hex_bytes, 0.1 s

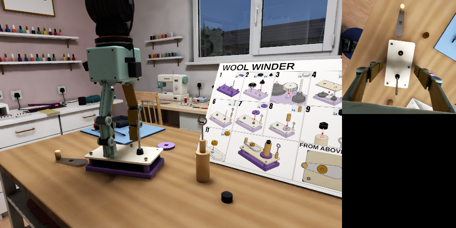R -135 197 560, 0 100 0, 32 0 95, 116. Base. Camera 270, -1 22 98, 100 4 0

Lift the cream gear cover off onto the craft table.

7FF7FD84780080080057B800800800
